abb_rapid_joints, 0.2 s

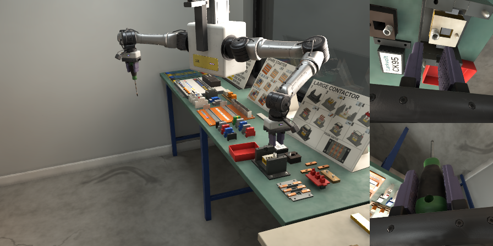R joints 97 56 -85 124 99 -97 -141, 419 -241 316, 0 0 -100, 48 -87 0, 31. L joints 64 104 -91 104 90 -64 67, 279 638 122, 0 0 -100, 92 -39 0, 24. Torso joints 395. Base. Camera 1296 1376 763, -55 -73 -40, -78 62 -7
T_ROB_R: MoveAbsJ [97.1,56.4,-84.9,124.1,99.2,-96.8,-140.6], vmax, fine, tool0;
T_ROB_R: g_MoveTo 31.4;
T_ROB_L: MoveAbsJ [64.3,103.9,-90.5,103.8,89.7,-63.6,66.7], vmax, fine, tool0;
T_ROB_L: g_MoveTo 23.9;
Set_torso [395.3];
Set_base [0.0,0.0,0.0];

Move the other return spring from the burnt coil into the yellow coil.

T_ROB_R: MoveAbsJ [97.1,56.5,-84.9,124.2,99.3,-96.9,-140.6], vmax, fine, tool0;
T_ROB_R: g_MoveTo 0.0;
T_ROB_L: MoveAbsJ [66.5,109.3,-94.4,107.7,89.3,-62.2,65.1], vmax, fine, tool0;
